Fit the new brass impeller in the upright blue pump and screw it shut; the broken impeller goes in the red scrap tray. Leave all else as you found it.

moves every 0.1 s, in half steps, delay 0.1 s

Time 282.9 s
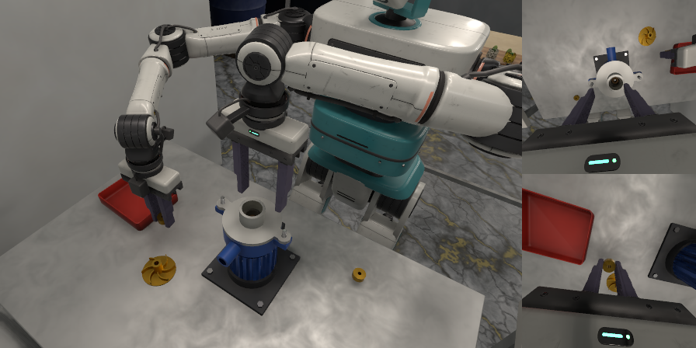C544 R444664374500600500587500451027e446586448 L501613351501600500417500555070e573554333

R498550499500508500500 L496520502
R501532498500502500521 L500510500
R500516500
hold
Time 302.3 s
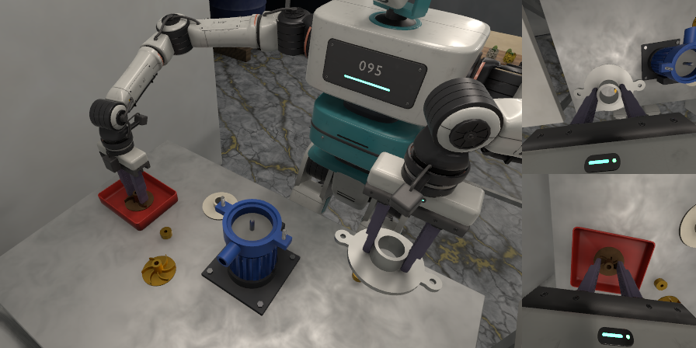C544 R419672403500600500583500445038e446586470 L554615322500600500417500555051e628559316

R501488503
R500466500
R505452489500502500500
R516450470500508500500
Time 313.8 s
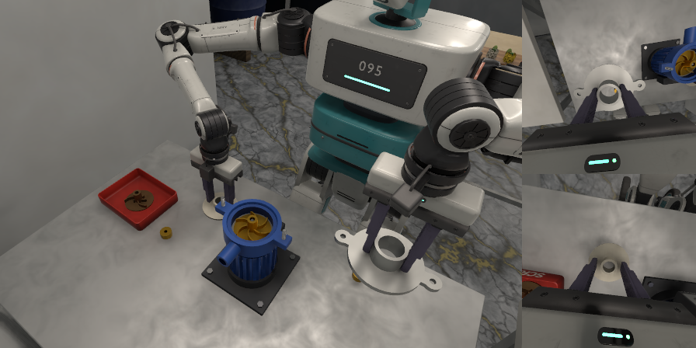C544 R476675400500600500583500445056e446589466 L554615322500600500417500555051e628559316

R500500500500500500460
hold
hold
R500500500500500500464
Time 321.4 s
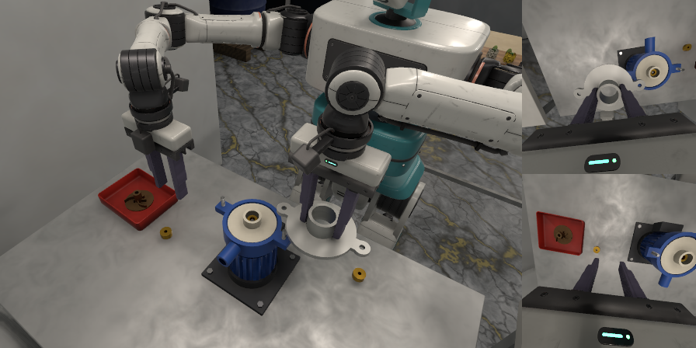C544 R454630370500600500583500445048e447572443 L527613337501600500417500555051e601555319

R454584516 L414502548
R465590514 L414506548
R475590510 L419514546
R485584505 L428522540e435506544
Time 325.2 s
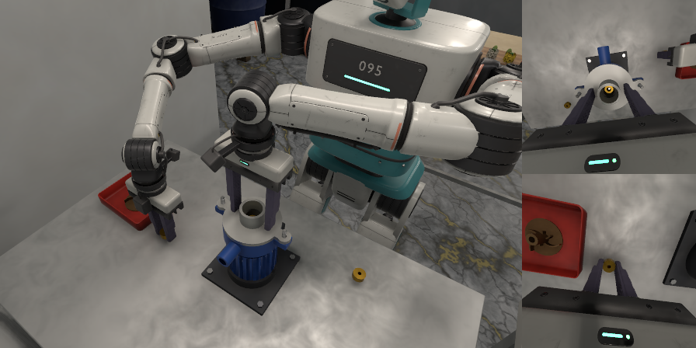C544 R444676374500600500583500445027e447591447 L499628353500600500417500555070e571562332

R502462501500496500500 L507434500500494500500
R504434498500492500500e495468504 L530442497500490500478
R509416496500486500500e495460504 L563464494500488500500
R519406495501482498500 L583492491500486500500
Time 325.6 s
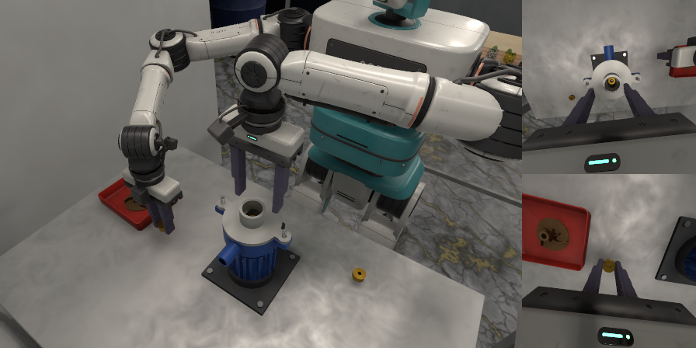C544 R444665374500600500586500449027e446588448 L504616353500600500414500551070e574555332

R528406494501480498500 L592520491500484500500
R534410491500480500500 L594540492501484498500e580506458
R541412488500480500500 L592552491501484498500
R546414486503482499500 L588556491501482498500
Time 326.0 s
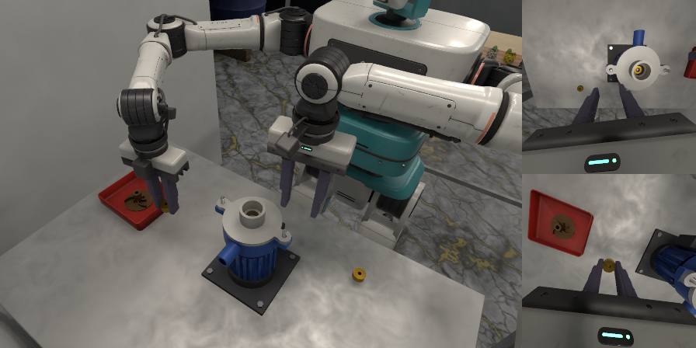C544 R451645372500600499593500462027e446580448 L524621351499600500408499540048e591555322

R552418485502482501500 L584562493501482498500
R558424482500480500500 L581566494501484498500
R564428481501480498500 L578568492501484498500
R568434481501482498500 L575572493501484498500
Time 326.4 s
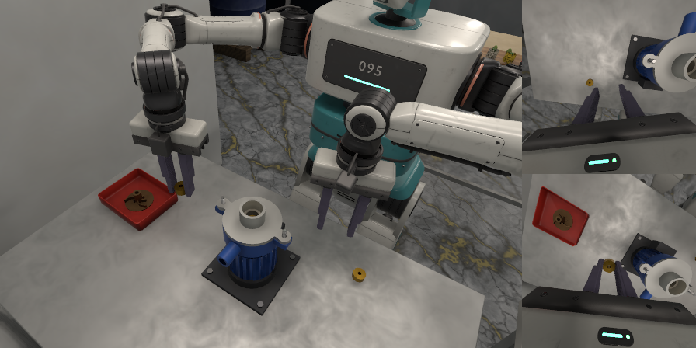C544 R463627369500600500597500476027e448572443 L542635349499600500404499527048e608560316

R575444478500482500500e518464459 L570576494501484498500e558532489
R574464480500482500500 L561578496500484500500
R565494482500484500500 L554580496500484500500
R543518487499490497500 L538574495501488498500
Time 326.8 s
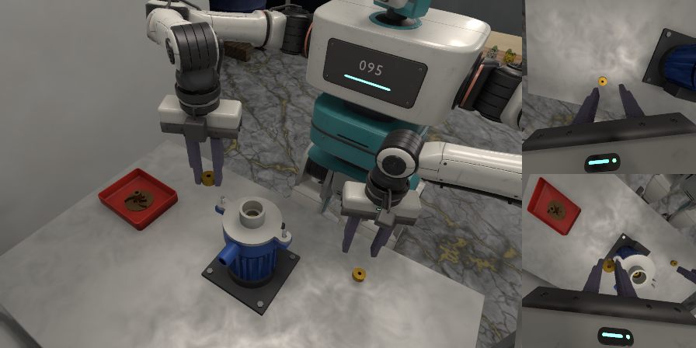C544 R479617364499600500600501490027e451565433 L557652348499600500401499515048e621568313

R520530494499494497500 L518554497499492497500
R506528499 L504532500498496499500
R500516500500498500500 L500516500
hold
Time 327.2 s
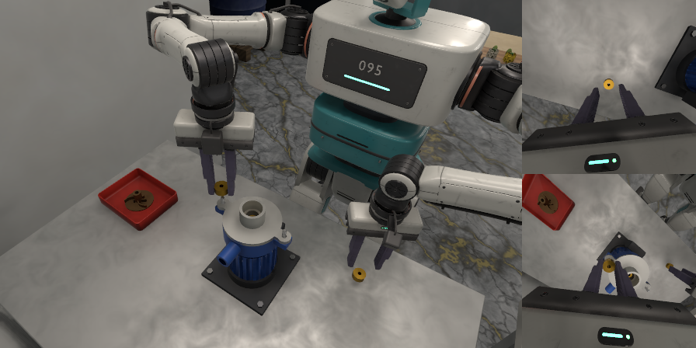C544 R483622363500600500600500494027e452568430 L561663347500600500400500510048e625575313

hold
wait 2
R500500500 L500500500
R500502500 L500510500
R500508500 L500526500
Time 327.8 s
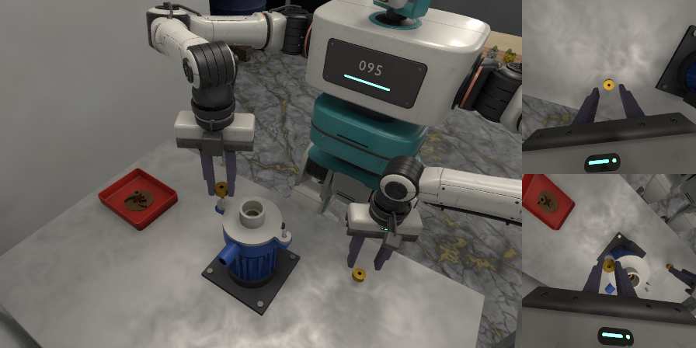C544 R483623363500600500600500495027e452568430 L561663347500600500400500510048e625575313

R500512500 L499536497
R500512500 L499538497
R500516500 L500538500e490514501
R500522500 L500536500
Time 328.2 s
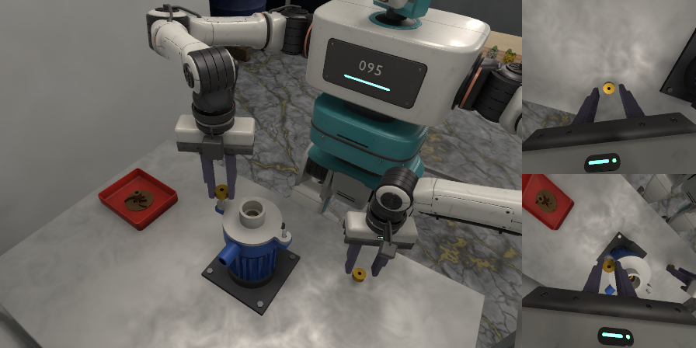C544 R483625363500600500600500495027e452569430 L561670347500600500400500510048e623579312

R500520500 L498526499
R500510500 L500512500
hold
hold
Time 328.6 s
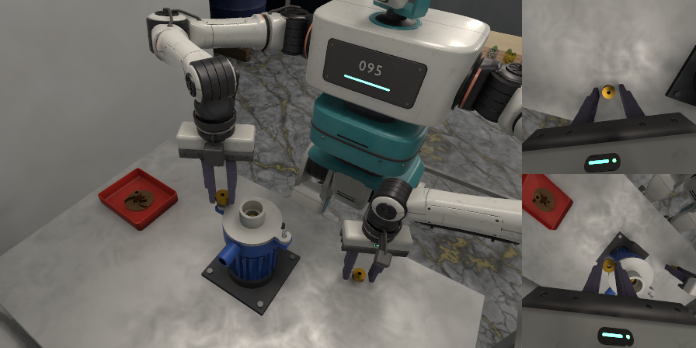C544 R483628363500600500600500495027e452571430 L561676347500600500400500510048e622582312

hold
R500504500500546500500 L500498500500500500460
R500504500500594500500 L500500500500500500460
R500504500500610500500e500488504 L498500499500500500460
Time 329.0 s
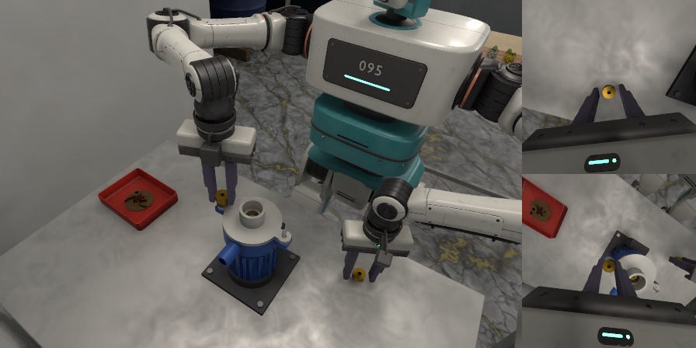C544 R483628363500600500596500471027e452571430 L561676347500600500400500510048e622582312

R500504500500610500500
R500504500500610500500
R500504500500610500500 L500500500500500500473
R500504500500610500500
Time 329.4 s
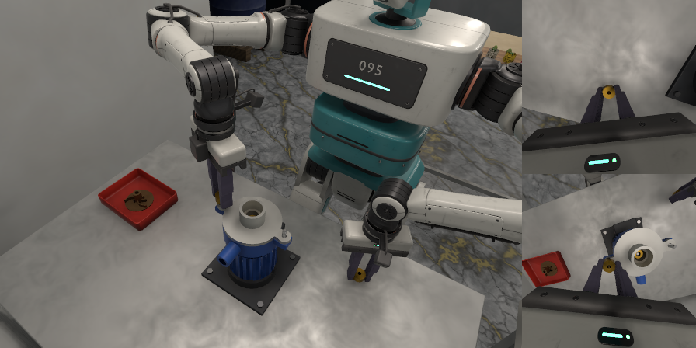C544 R483628363500600500543500410027e452569431 L561676347500600500400500510027e622582312

R500504500500610500500
R500504500500612500500
R500504500500612500500e502488501
R500504500500610500500
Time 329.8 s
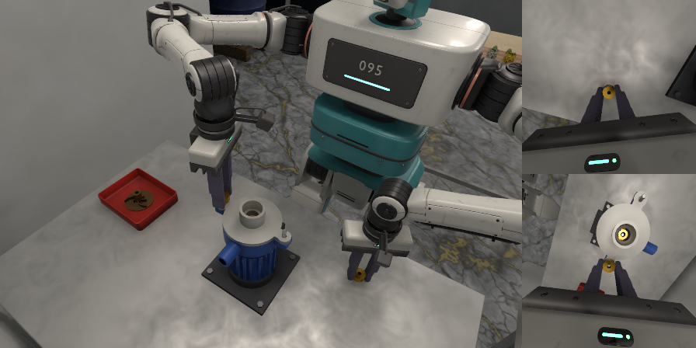C544 R483628363500600500461500408027e452568431 L561676347500600500400500510027e622582312

R501504498500610500500
R501504498501610498500
R501504498501610498500
R501504498500612500500
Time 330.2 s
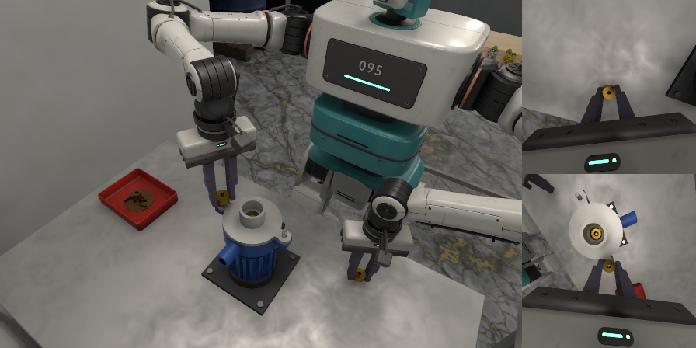C544 R483628363500600500406500466027e452566431 L561676347500600500400500510027e622582312

R499504497500612500500e503488499
R499504497501610498500
R499504497500610500500
R498504499500612500500
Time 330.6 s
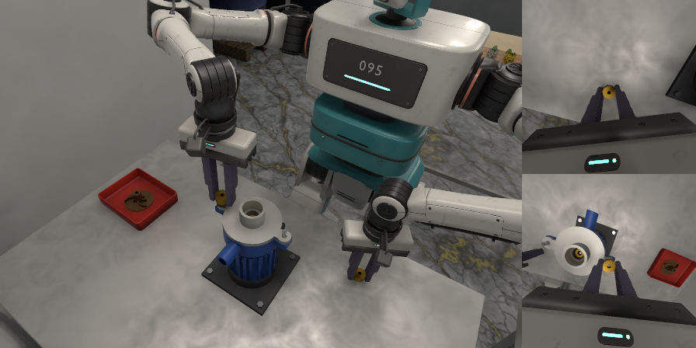C544 R483629363500600500412500548027e453564432 L561676347500600500400500510027e622582312

R498504499500612500500e502484504
R498504499500610500500
R498504499500610500500
R498504499500612500500
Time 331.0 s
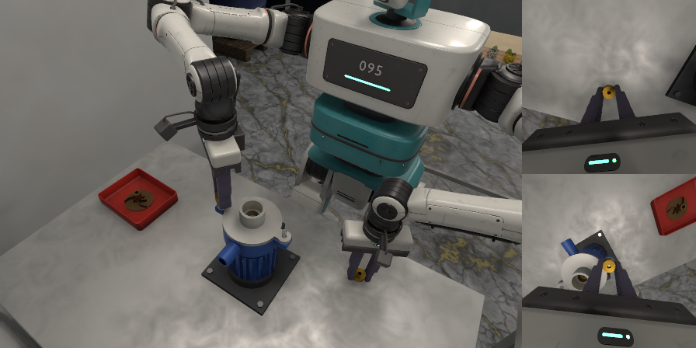C544 R483629363500600500476500597027e453561432 L561676347500600500400500510027e622582312

R498504499500612500500
R498504499500610500500
R498504499500602500512
R498504499500564500500
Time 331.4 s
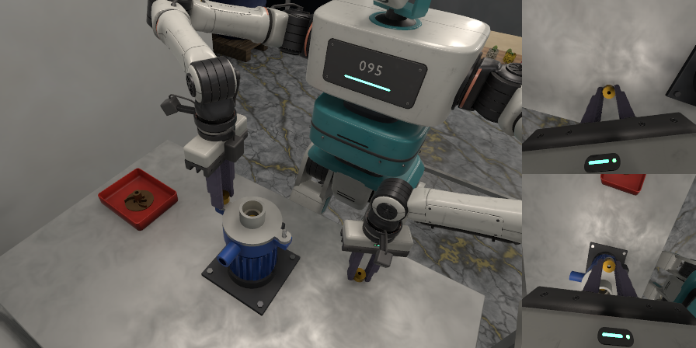C544 R483629363500600500556500583027e454559432 L561676347500600500400500510027e622582312

R498504499500524500500
hold
R500498500500492500500 L500496500500498500500
R500498500500454500500e499500502 L500474500500494500500
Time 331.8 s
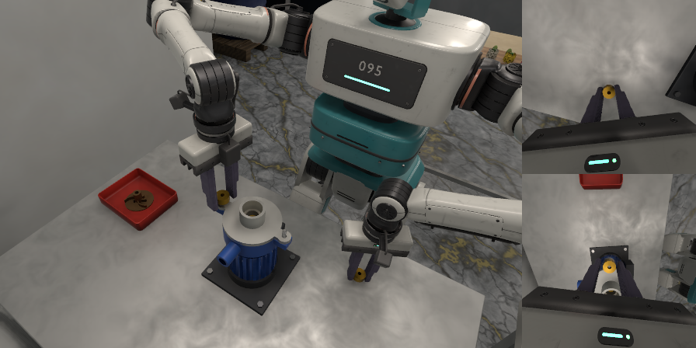C544 R483629363500600500570500571039e454558432 L561676347500600500400500510027e622582312

R500500500498412499500 L499446497500488500500
R500500500498394499500 L498422492500478500500
R500500500500392500500 L497408486500470500500
R500500500500390500500 L494404480501468498500
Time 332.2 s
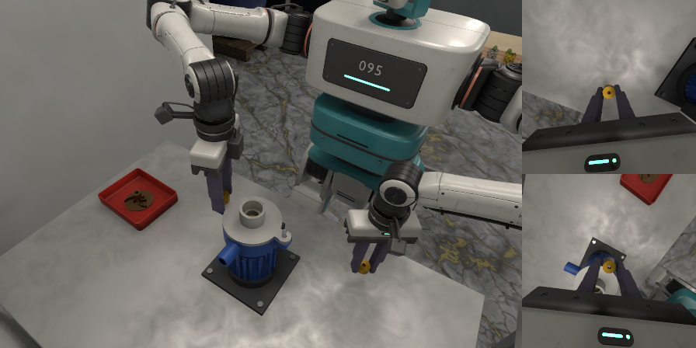C544 R483629363500600500513500599039e453560432 L561662345500600500400500497027e625576313

R502500501499390502500e498506499 L491406473501466498500e515450507
R500500500499390502500 L490408468500464500500
R500498500500390500500 L488408462500466500500
R500500500500392500500 L487410457500466500500
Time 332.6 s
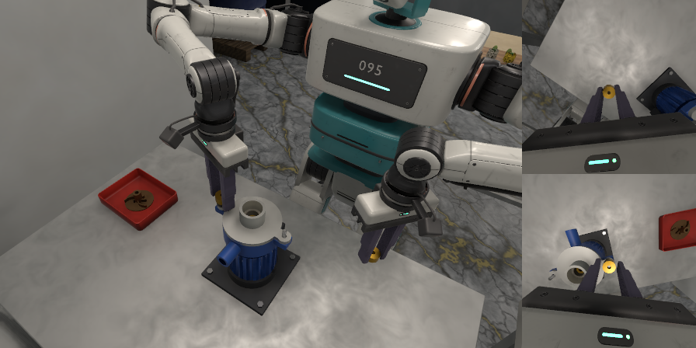C544 R483629363500600500434500575039e453562432 L559641339500600500404500471027e629566314

R500502500500392500500 L486414454500466500500
R500500500500390500500e498504503 L486416451498466499500
R500500500500390500500 L484420450498466499500e492464509
R500500500500392500500 L485438456500472500500e490470508
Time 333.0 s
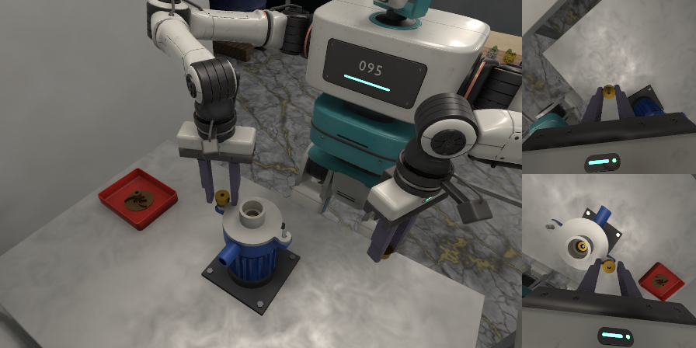C544 R483629363500600500400500502039e452564431 L556622329500600500416500446027e630559316

R500500500500392500500 L489460465500480500500
R500500500500390500500 L495482481
R500500500500390500500 L499496494
R500500500500390500500
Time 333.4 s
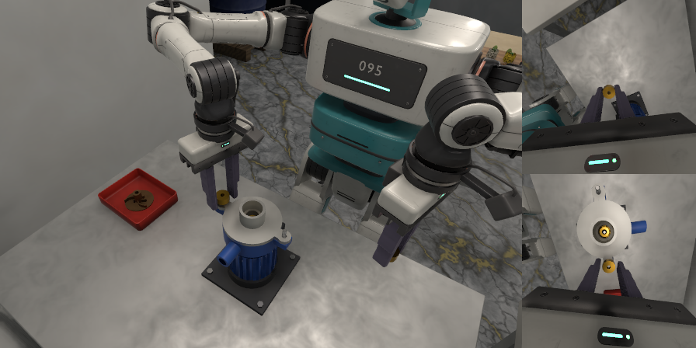C544 R483629363500600500432500427039e452566431 L554614323500600500423500437027e628554317

R500500500500390500500
R500500500500392500500 L500500500
R500500500500392500500e500502500
R499500502500390500500
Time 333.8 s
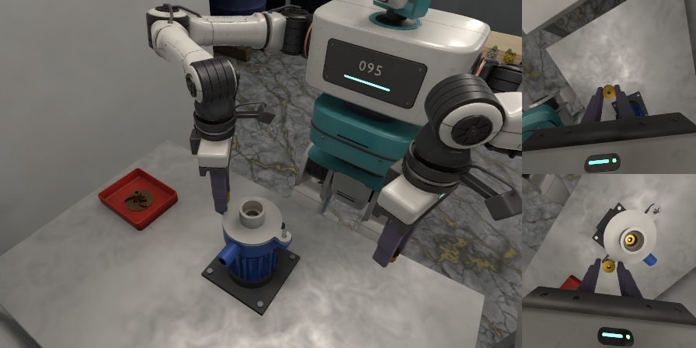C544 R483629363500600500508500400039e452569431 L554614323500600500423500437027e628554317

R500498500500390500500
R500500500500390500500
R500500500500390500500
R500500500500392500500
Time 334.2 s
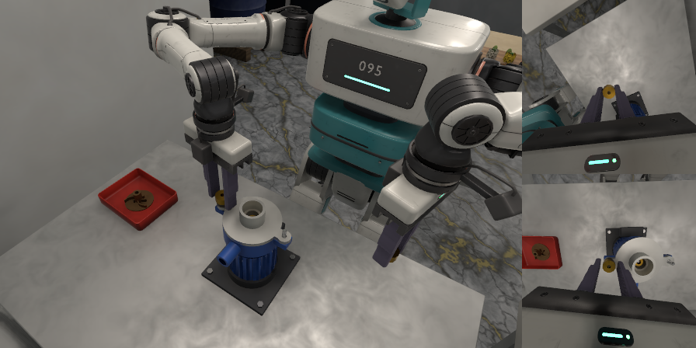C544 R483629363500600500580500440039e452570431 L554614323500600500423500437027e628555317

R500500500500398500461e500500500
R500500500500432500500
R500500500499468502500
R500500500
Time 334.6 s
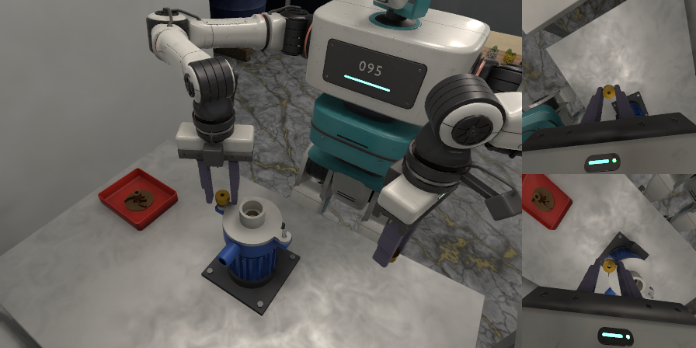C544 R483629363500600500600500497039e452571431 L554614323500600500423500437027e628555317

R500500500500498500500
hold
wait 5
L498500499
hold
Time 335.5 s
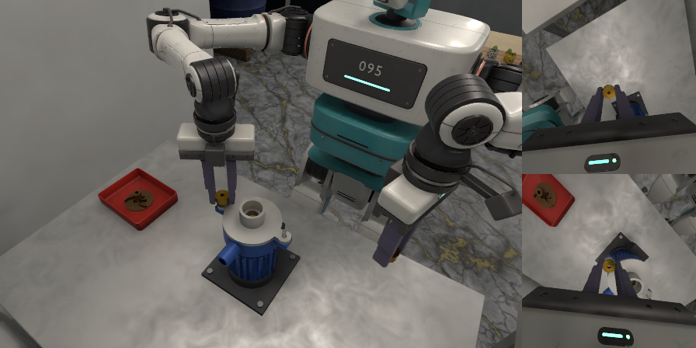C544 R483629363500600500600500500027e452571431 L554614323500600500423500437027e628555317

hold
hold
R500500500500546500500 L500500500500456500500
R500500500500594500500 L500500500500412500500
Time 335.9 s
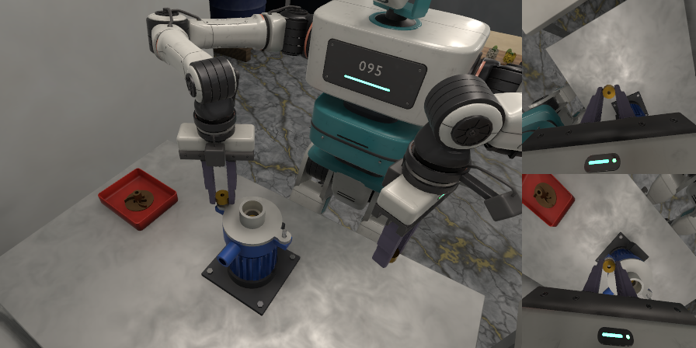C544 R483629363500600500600500495027e452571431 L554614322500600500426500433027e628555317

R500500500501608498500 L499500502500398500500e500480507
R500500500501608498500 L500500500500398500500
R500500500500610500500 L500498500500400500500
R500500500500610500500e502486501 L500500500500400500500
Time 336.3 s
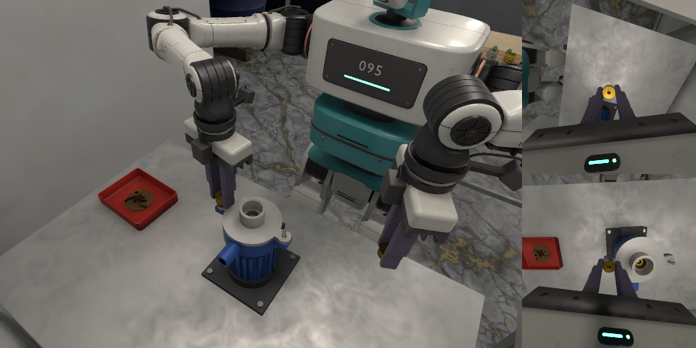C544 R483629363500600500565500424027e452570431 L554614323500600500493500400027e628551318

R500500500501610498500 L500500500500398500500
R500500500501610498500 L500498500500398500500e502480508
R500500500500608500500 L500500500500398500500
R500500500500608500500 L500500500498398499500
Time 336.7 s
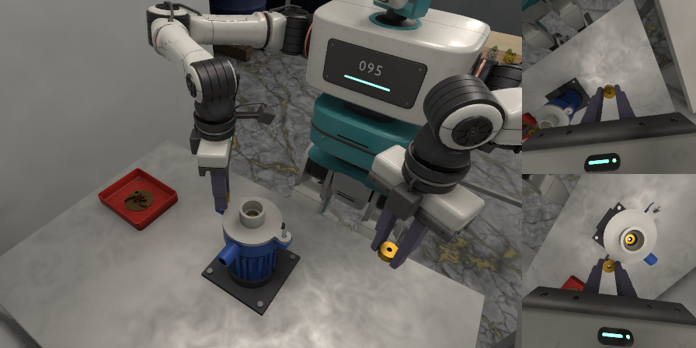C544 R483629363500600500486500401027e452568431 L554614323500600500565500424027e629548319

R500500500501610498500 L500500500500398500500
R500500500500610500500 L500498500500398500500e501480510
R500500500500610500500 L500500500500398500500
R500500500500610500500 L498498499500398500500
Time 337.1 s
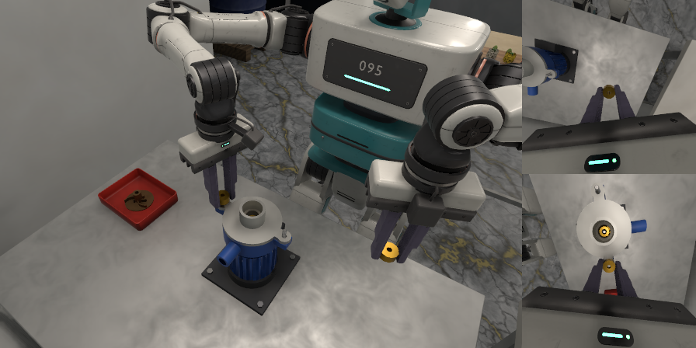C544 R483629363500600500417500444027e452567431 L554614323500600500600500492027e629544321

R500500500500610500500e503488499 L500500500500398500500
R498500499500610500500 L500500500500406500500e497478512
R498500499500608500500 L500500500500442500500
R498500499500608500500 L500498500500480500500
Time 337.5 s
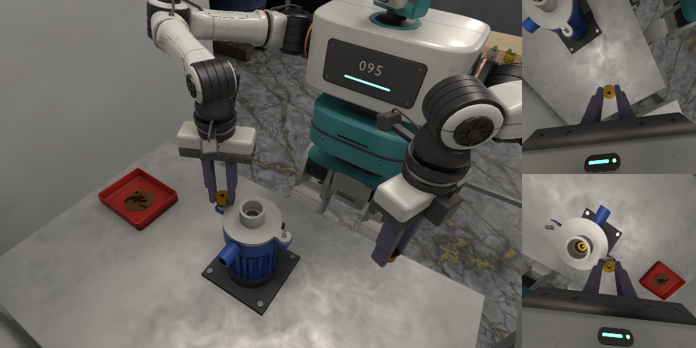C544 R483629363500600500403500524027e452564431 L554614323500600500580500559027e628540323

R498500499500610500500
R498500499500610500500e502484504
R498500499500610500500
R498500499500610500500
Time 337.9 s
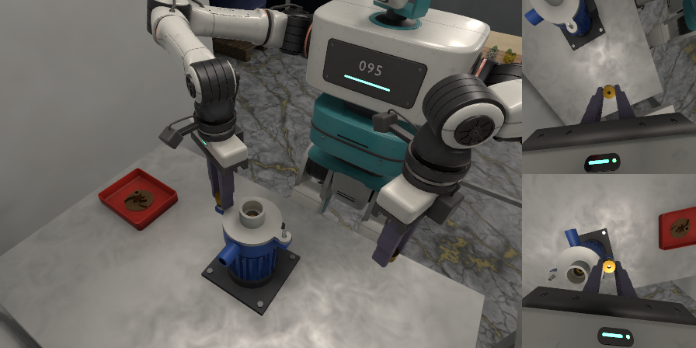C544 R483629363500600500453500588027e453562432 L554614323500600500578500562027e628540324

R498500499500610500500
R498500499500610500500
R498500499500610500500
R498500499500602500512
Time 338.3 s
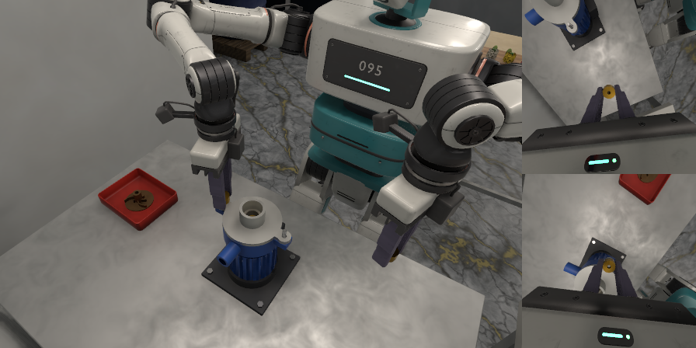C544 R483629363500600500534500594027e453560432 L554614323500600500578500562027e628540324

R498500499500562500500
R498500499500522500500
hold
R502500501500492500500 L500500500
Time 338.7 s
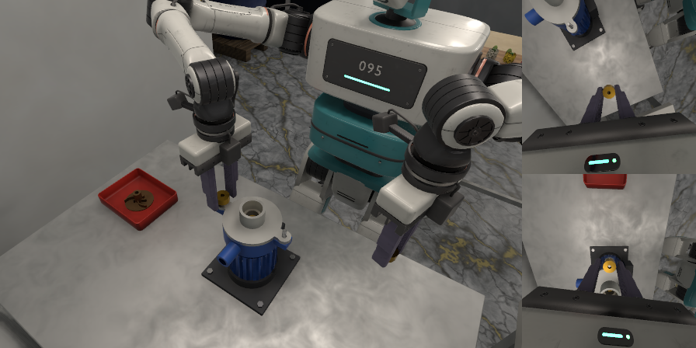C544 R483629363500600500567500574039e454559432 L553614323500600500578500562027e628540324

R502500501500452500500e500498500
R500500500500410500500
R500500500500394500500
R500500500500392500500
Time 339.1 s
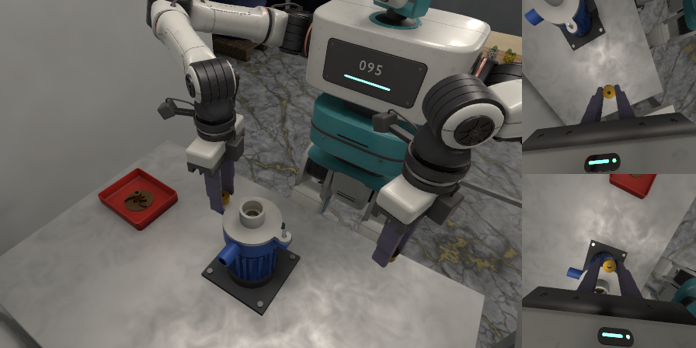C544 R483629363500600500528500596039e453559432 L554614323500600500578500562027e628539324

R500500500500390500500
R500500500500390500500 L500500500500498500500
R500500500500390500500
R499500502498392499500e499504502
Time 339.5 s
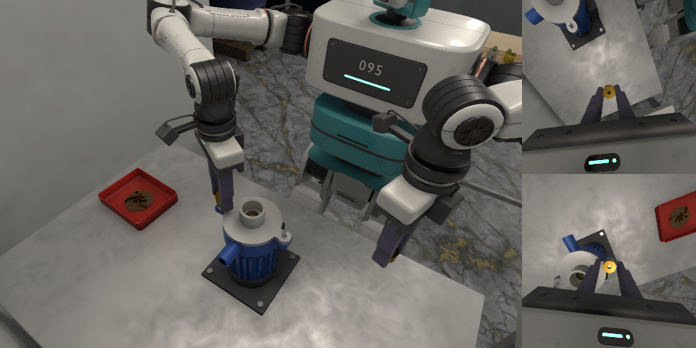C544 R483629363500600500447500585039e453562431 L554614323500600500578500563027e628540324

R500500500498392499500
R500500500500390500500
R500500500500390500500
R500500500500390500500
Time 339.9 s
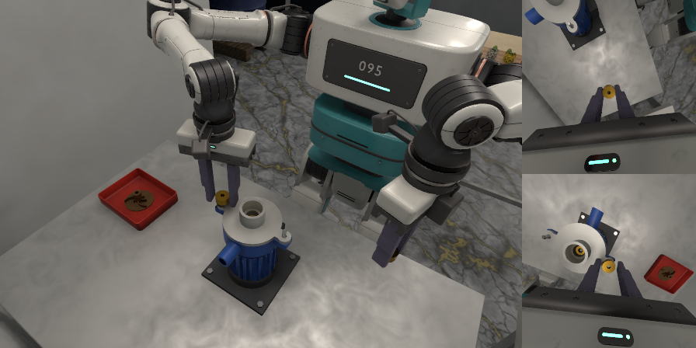C544 R483629363500600500402500518039e452564431 L553614323500600500578500563027e628540324

R500500500500390500500
R500500500498392499500
R500500500500392500500e499502502
R500500500500390500500
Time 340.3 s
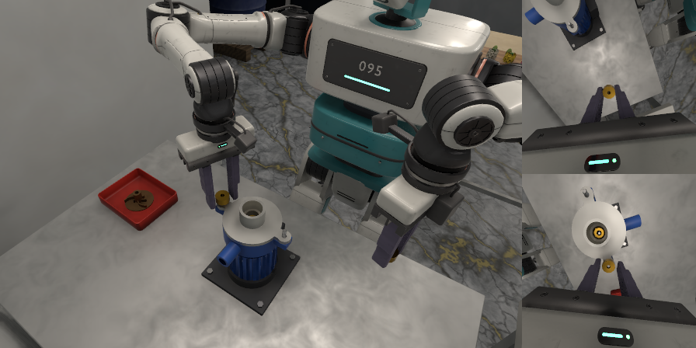C544 R483629363500600500421500439039e452567431 L553614322500600500578500563027e628540324

R500500500500390500500
R500500500500392500500
R500500500500392500500
R500500500500390500500
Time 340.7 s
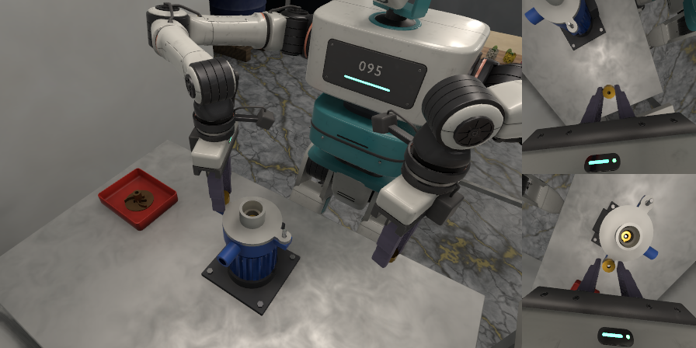C544 R483629363500600500492500400039e452568431 L553614323500600500578500563027e628540324

R500500500500390500500e499502502
R500500500500390500500
R500500500500390500500
R500500500500392500500
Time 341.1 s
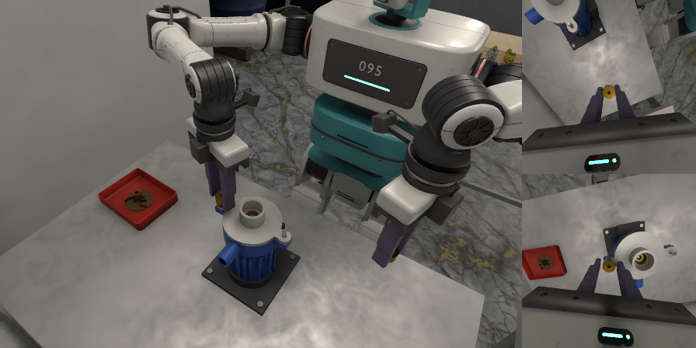C544 R483629363500600500569500428039e452570431 L554614323500600500578500563027e628540324

R500500500500392500500
R502500501500396500461
R500500500500430500500
R500500500500468500500
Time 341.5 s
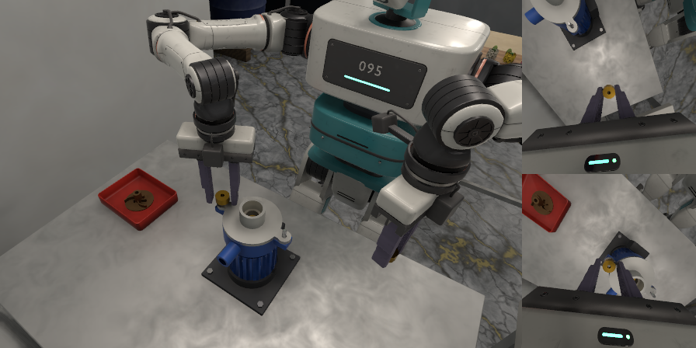C544 R483629363500600500600500497039e452572430 L553614323500600500578500563027e628540324

hold
hold
hold
hold
